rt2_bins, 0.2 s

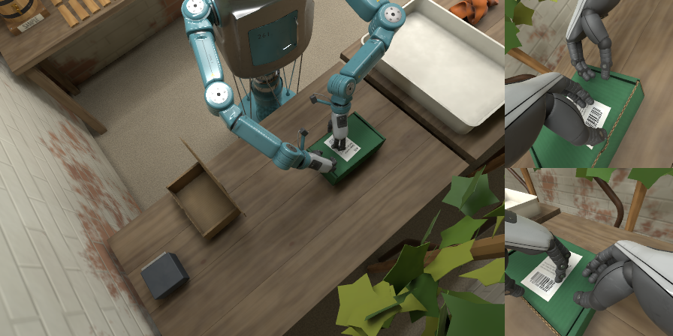R 610 -29 887, -41 50 -77, 87 47 -16, 28, tips 15 25 124, 21 69 125, 4 67 125. L 553 32 885, -15 -3 -99, -97 19 14, 51, tips 15 -16 124, 22 -79 126, 3 -86 126. Base. Camera 942 -347 1927, -37 5 -93, 41 90 -11

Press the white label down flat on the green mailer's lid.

0 128 128 128 128 128 128 166 128 128 128 128 128 128 128 129 128 116 124 128 128 128 128 128 128 128 128 129 129 127 129 130 128 128 128 128
